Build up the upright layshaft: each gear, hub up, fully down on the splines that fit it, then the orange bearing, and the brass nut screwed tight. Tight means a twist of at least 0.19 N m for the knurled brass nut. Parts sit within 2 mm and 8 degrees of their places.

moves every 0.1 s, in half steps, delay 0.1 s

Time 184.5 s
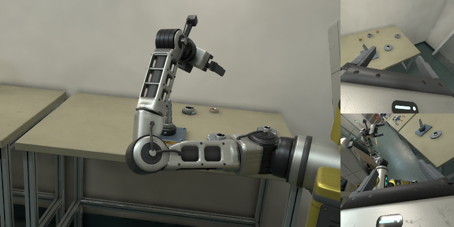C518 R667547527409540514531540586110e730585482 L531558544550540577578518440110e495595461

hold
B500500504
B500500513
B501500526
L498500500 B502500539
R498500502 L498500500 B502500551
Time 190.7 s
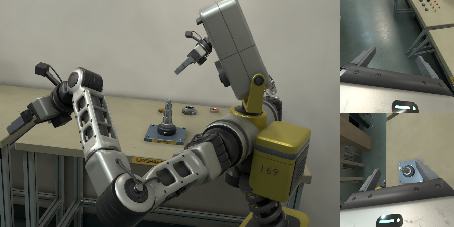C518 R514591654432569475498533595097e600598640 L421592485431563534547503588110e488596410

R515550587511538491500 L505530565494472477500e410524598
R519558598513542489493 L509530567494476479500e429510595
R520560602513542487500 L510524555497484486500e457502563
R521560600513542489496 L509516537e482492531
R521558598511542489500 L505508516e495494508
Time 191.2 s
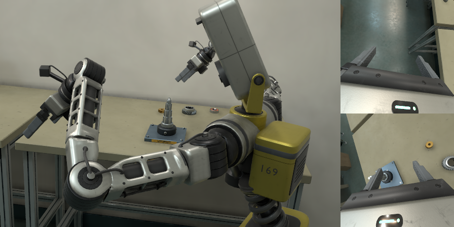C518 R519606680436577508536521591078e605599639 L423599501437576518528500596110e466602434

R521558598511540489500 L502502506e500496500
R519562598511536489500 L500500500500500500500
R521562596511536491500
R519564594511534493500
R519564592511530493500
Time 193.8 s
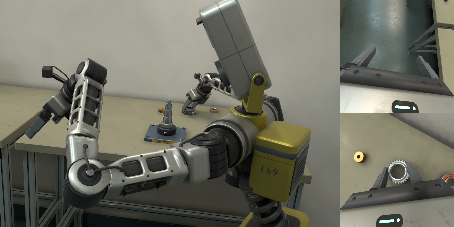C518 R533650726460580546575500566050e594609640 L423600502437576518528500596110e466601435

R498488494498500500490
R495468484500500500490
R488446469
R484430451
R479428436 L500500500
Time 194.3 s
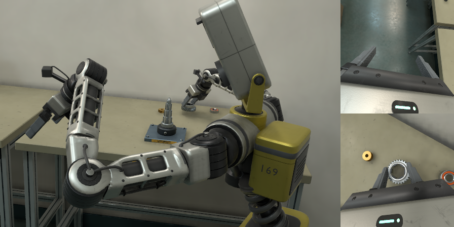C518 R531643721461580545575500566050e597607640 L423600502437576518528500596110e466601435

R477428428
R474430424500502502500
R472432420
R472434418
R472436418
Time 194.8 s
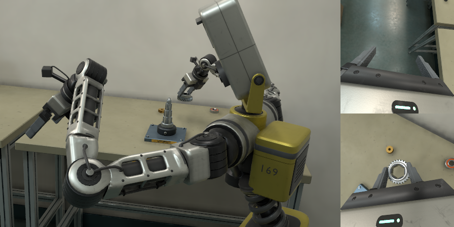C518 R525625700461580546576500565050e604603639 L423600502437576518527500596110e466601435

R470438416
R468440413500502500500
R468442413
R469444411e469486506
R469448409e463482505 Le500498498
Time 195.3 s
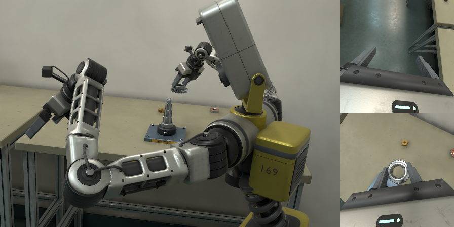C518 R517611680462580546577500564050e601600640 L423600502437576518527500596110e466601435

R469454407
R467460407500502500500
R467468409
R470484418
R477504432
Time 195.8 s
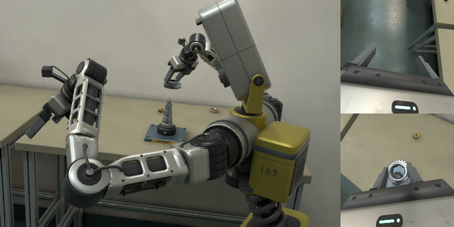C518 R508599653462580547577500563050e588596641 L423600502437576518527500596110e466601435

R485518455e488494499
R492528475e508494501
R497524490
hold
hold
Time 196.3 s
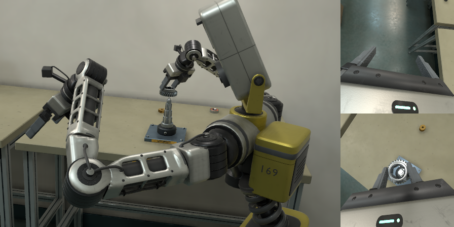C518 R505605644462580547577500563050e585596641 L423600502437576518527500596110e466601435

hold
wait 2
R506516500
R510534503500502502500
R508544503
R502544500
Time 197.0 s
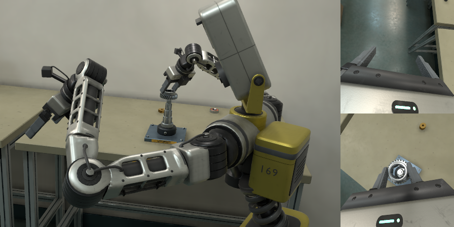C518 R506609644462580547578500563050e587598641 L423600502437576518528500596110e466601435

R500544498
R502544498
R502544498
R500544500
R500536498
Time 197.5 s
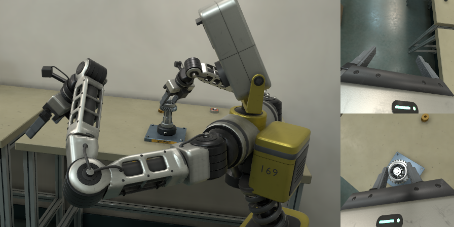C518 R506622644462580547578501563050e592602641 L423600502437576518528500596110e466601435

R502528498
R502520500
R500520500
R500518498
R500520498
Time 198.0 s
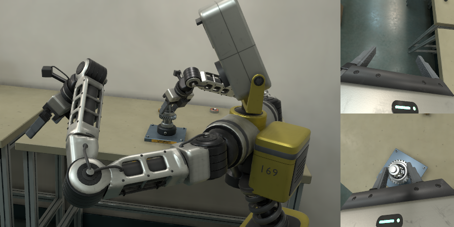C518 R506630644462580547578501563050e594605641 L423600502437576518528500596110e466601435

R500518498
R500516498500500500500
R500510498
hold
hold
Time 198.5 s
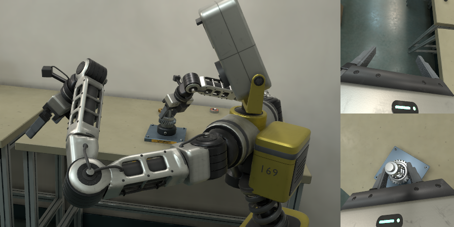C518 R506635644462579547578500563050e594606640 L423600502437576518528500596110e466601435

R500498500500500500500
hold
hold
hold
R500500500500500500524
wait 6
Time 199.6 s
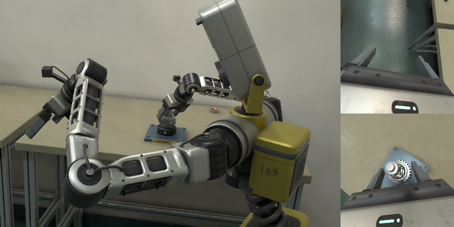C518 R506635644462579547578500563074e594606640 L423600502437576518528500596110e466601435

R509486493 L511500519500502500500
R517466483498500500500 L525500542500506500500e486488525
R529444482498502500500 L537500565498512500500e482478531
R539426485500502500500e508484499 L548502582498522498500e481474543
R546416499502506502500e522472500 L553502592498530498500e480484555
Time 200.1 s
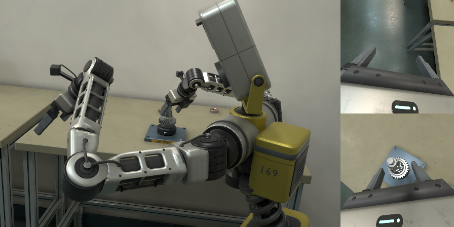C518 R510628642462580547578500562074e596604640 L428600511438576521532500595110e463599440

R551420518504510502500e530466498 L555502596498534498500e477494562
R553424540504512502500e518482495 L557502599498536498500e479494569
R550434558504512502500 L557502599498538498500
R545448570504510502500 L557504597496542498500
R539456573506508502500e539482489 L557502597496542498489
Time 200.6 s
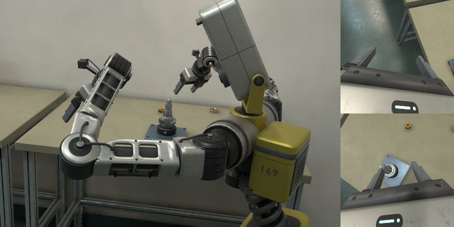C518 R524607648465578552583500556074e603599640 L443601537449578537560502580110e458596457

R528472560504506502500e531488490 L559502597498544498500
R519486544e519494493 L559502597498544498488
R510494525500502500500e508498497 L559502595498544498500
L559502595498546498490
L559504595498544498500
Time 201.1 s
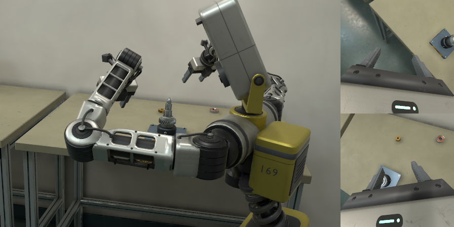C518 R531599663466576556586501552074e610596638 L460601564469580551588503548087e457595477

L559502595498542496495
R500500500 L559502593498542498500
L559502591498540498500
L559502593498536498500
L557502593498534498500
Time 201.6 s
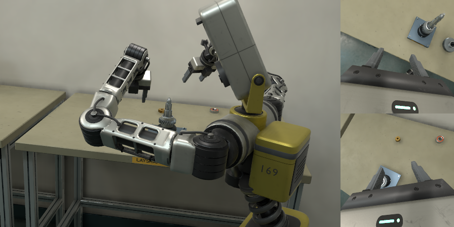C518 R531599663466576556586500551074e610596638 L476602590494582556600501509072e462594499

L554502586498530500500
L550500580500524500500
L539500563500514500500
L527500546500506498500
L512500525
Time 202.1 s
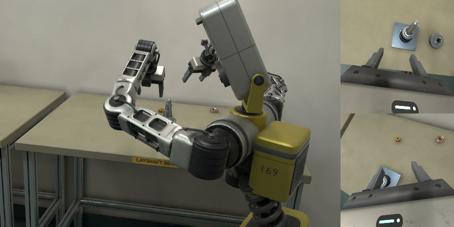C518 R531599663466576556586500551074e610596638 L490602611508584554599500485072e474589519

L503500508502500500500
hold
hold
B500500498
B500500490
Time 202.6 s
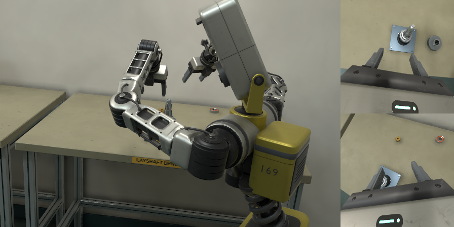C518 R531599663466576556586501551074e610596638 L492603615509583554599500483072e477589522

B500500477
R502500502 B500500464
L502500502 B500500452
R502500500 B500500443
L502498500 B500500435
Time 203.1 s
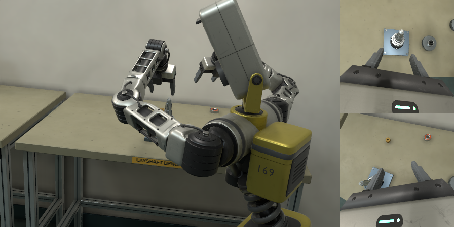C518 R547599666472576559591500542074e623596633 L503603623515583553596500473072e478589531

R502500500 L502498500 B500500430
R502500500 L502500500 B500500427
B500500427
B500500429
B500500434
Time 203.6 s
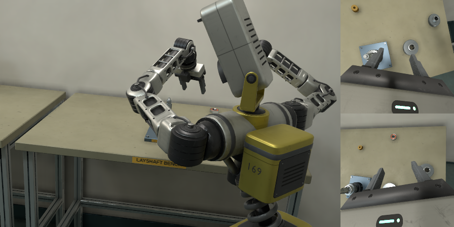C518 R589599667489576564599501517074e653596614 L535603637528583547586500449072e487589555

B500500441
B500500451
R498500500 B500500462
B500500475
L498500500 B500500488
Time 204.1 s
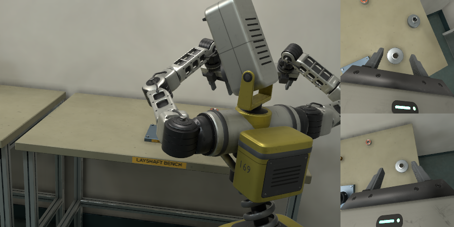C518 R619599660501576565600501497074e673596595 L561603641537583541574500433072e498589572

R496500502 L496500500
hold
hold
hold
L502522500
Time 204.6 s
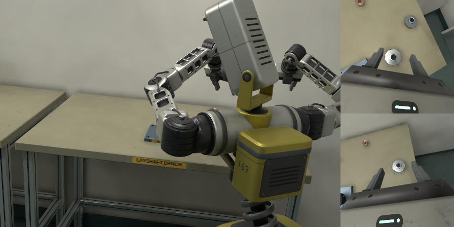C518 R623599659504576565600500494074e674596593 L564603642539583540572500430072e498589573

L502548500
L500572502
L502586502
L504594500
L502596500
